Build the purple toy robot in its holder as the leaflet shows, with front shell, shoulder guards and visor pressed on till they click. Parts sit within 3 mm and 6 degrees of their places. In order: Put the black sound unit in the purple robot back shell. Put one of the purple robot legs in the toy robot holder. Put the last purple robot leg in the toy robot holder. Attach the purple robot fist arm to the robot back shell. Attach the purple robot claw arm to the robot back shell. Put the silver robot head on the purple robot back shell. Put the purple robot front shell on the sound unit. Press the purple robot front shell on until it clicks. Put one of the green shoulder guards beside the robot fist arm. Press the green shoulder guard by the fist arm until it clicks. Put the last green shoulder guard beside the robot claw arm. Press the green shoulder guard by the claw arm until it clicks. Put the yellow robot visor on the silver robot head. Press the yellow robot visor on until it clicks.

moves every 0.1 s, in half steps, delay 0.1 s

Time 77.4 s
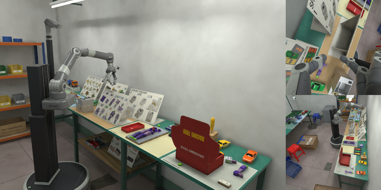C513 R422605817514593466451476416041t500467676i530623659m500531678r470623658e339529775

R431542564500520508500
R431548562502520508500
R433554559502520506500
R437558555502520506500
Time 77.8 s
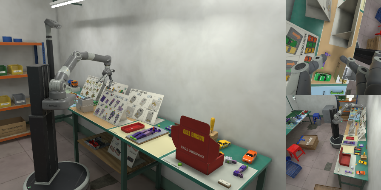C513 R406615832504593464440473425041t500467676i530623659m500531678r470623658e338539783

R443566549502520508500
R448576543502520508500
R454586536504518506500
R462592528504516506500
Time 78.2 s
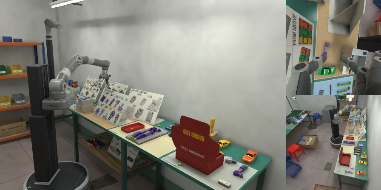C513 R392629843494593464430470435041t500467676i530623659m500531678r470623658e338550790

R475596521502514504500
R485602513502512504500
R492600508504508502500
R498594502504504500500
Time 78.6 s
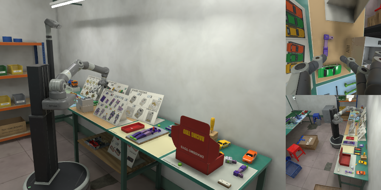C513 R385651848486593465425468443041t500467676i530623659m500531678r470623658e338561795

R500576500504502500500
R502552500
R502526498502500500500
R500508498
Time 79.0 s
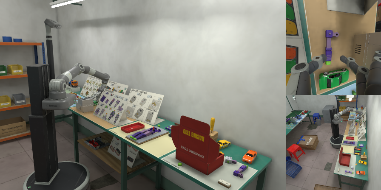C513 R385668849485593467423468444041t500467676i530623659m500531678r470623658e339569798

R502502500
hold
hold
hold
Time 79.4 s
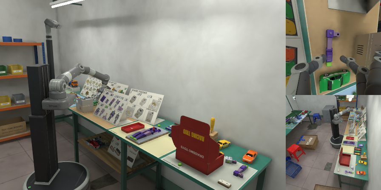C513 R385669849485593467424468444041t500467676i530623659m500531678r470623658e340570798

R502506500
R504514502
R504520502
R502522500
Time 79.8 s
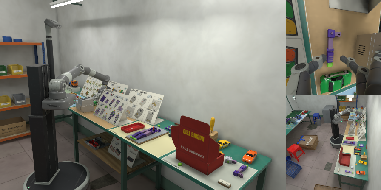C513 R386671849485593467424468444041t500467676i530623659m500531678r470623658e340571798

R500524498
R500522500
R500518500
R500512500
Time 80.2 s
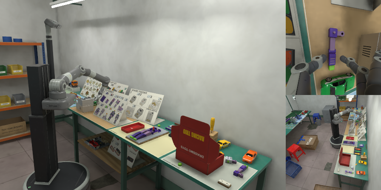C513 R386676849485593467424468444041t500467676i530623659m500531678r470623658e341575799

hold
R498506498
Rt500498501
Rt500497501
hold
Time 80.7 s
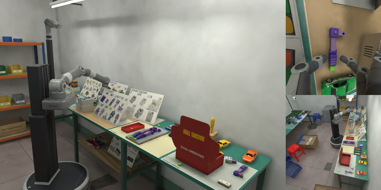C513 R386677849486594468423469444040t500468675i530623659m500531678r470623658e341575799

hold
Rt500503501i500502498m500495500
hold
Rt500504501m500495500
Rt500504500m500495500
Rt500505500m500495500
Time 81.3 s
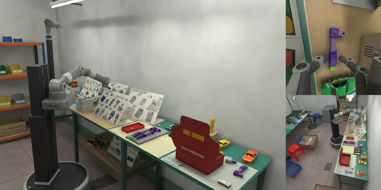C513 R386677849486594468423469444033t500471676i530622659m500527678r470623658e341575799

Rt500505500m500495500
Rt500504500m500495500
Rt500499500m500499500
Rt500507497i500501499m500487495r500499500
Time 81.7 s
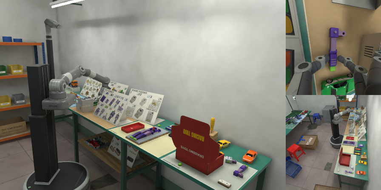C513 R386677849485593468423469444023t500476676i530622660m500522679r470623658e341575799

Rt500516494i500498502m500474489r500496503
Rt500523491i500494505m500465483r500493506
Ri500492506r500493505
R500496500t500522491i500492506r500495504
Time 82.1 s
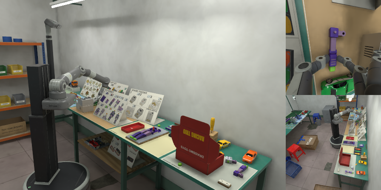C513 R386678849485593467424468444019t500477675i530618663m500520677r470615665e341575799

R500492500i500494504r500495503
R500480500i500498501r500494504
R500468498
R500464498i500502498r500494504
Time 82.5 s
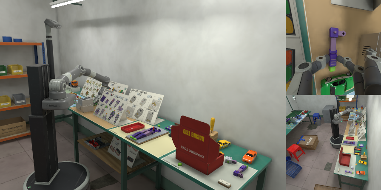C513 R386674849485593467424468444019t500477675i530605672m500520677r470608670e341574799

R500470498
R500480500
R500492500
Rr500500499
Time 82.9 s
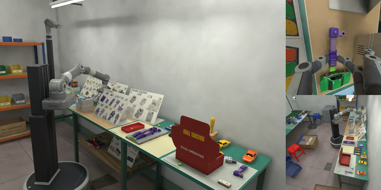C513 R386669849485593467424468444019t500477675i530602674m500520677r470604673e340570798

hold
Rr500499500
Rr500495502
hold
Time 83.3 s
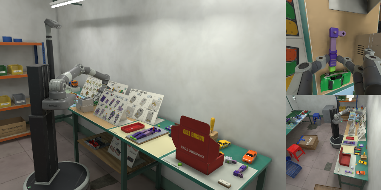C513 R386669849485593467424468444019t500477675i530602674m500520677r470603673e340570798

R500490500r500494503
R500474500r500495502
R500448498
R500420498
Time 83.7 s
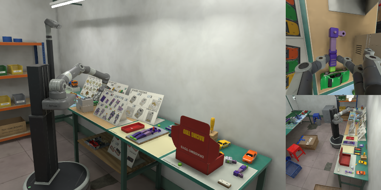C513 R386666849485593467424468444019t500477675i530602674m500520677r470596676e340569797

R500404498500498500500
R502398496500496500500
R504396492498494500500
R509396488498492502500
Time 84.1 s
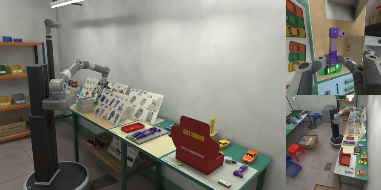C513 R386644849486594468425469442019t500477675i530602674m500520677r470594676e339558794

R511398485498492502500
R515400479498490500500
R520402471498488500500
R526404463498486500500
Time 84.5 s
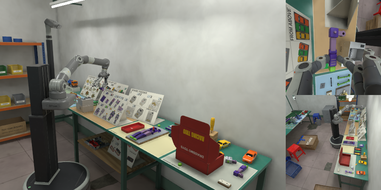C513 R389621845489594467429469437019t500477675i530602674m500520677r470594676e339548789

R532410456498484502500
R537418448498482502500
R541424442498482500500
R543430436498480500500
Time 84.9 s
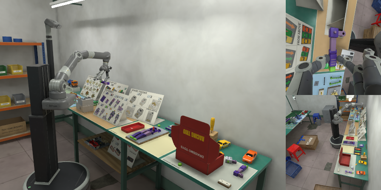C513 R397602835492593465438468428019t500477675i530602674m500520677r470594676e341538782

R548436432498480500500
R552444427498482500500
R552450425498482500500
R554456423500480500500
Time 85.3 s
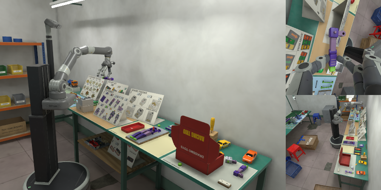C513 R408588819498593464449468420019t500477675i530602674m500520677r470594676e341528773

R556460421500480500500
R556464419498480500500
R558470417498480500500
R558474417498482500500
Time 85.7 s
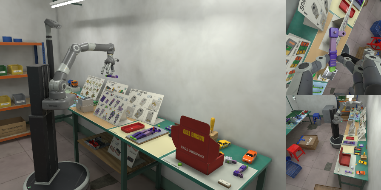C513 R420580802503593465463468413019t500477675i530602674m500520677r470594676e343519763

R558476417498482498500
R558480417500480498500
R558484417500482500500
R559486415500482500500
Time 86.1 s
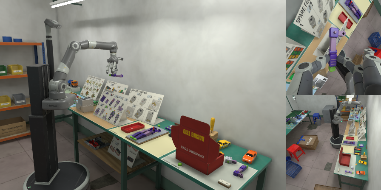C513 R433575783508593465476468408019t500477675i530602674m500520677r470594676e345514754

R561490415500482498500
R559492415500482498500
R559496415500480498500
R561498415500480498500
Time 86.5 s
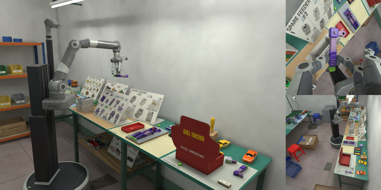C513 R447573764513593467489468406019t500477675i530602674m500520677r470594676e348510746

R559500415500482500500
R559504415500482500500
R561508415500482498500
R561510415500480498500
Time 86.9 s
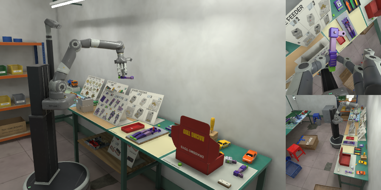C513 R460574745517594469503468405019t500477675i530602674m500520677r470594676e353509739

R559514415500480498500
R558518417500482498500
R558522417500482498500
R558524417500480498500
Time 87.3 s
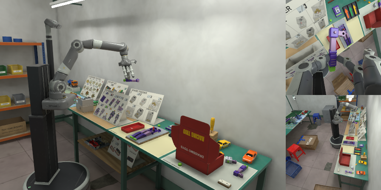C513 R474578727521594472517468407019t500477675i530602674m500520677r470594676e360510734

R558528419500480498500
R556534421500480498500
R556542423500480498500
R554546423500480496500
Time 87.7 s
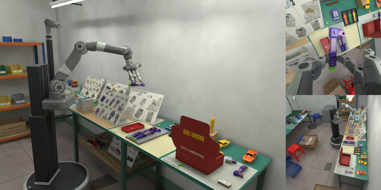C513 R487585709525594476531468411019t500477675i530602674m500520677r470594676e369513729

R552552427500480496500
R548560432502480498500
R545568436502480498500
R543576440500482498500
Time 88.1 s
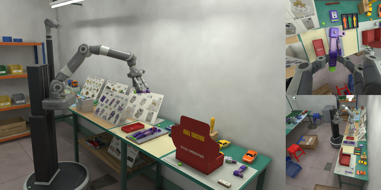C513 R498597693529594480545469416019t500477675i530602674m500520677r470594676e379519722

R537582448500482498500
R532590458500484498500
R526596463500486498500
R519600473502486498500
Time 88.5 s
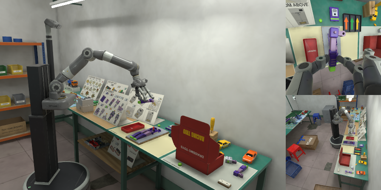C513 R506615681531594484555468423019t500477675i530602674m500520677r470594676e389526715

R515602481502488498500
R511604487500492498500
R506606492500494498500
R504606496500494498500
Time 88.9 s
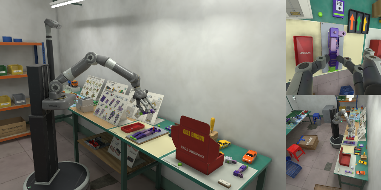C513 R509635677533594487561468427019t500477675i530602674m500520677r470594676e397534709

R502602498
R500596500500498498500
R500576504
R500552504
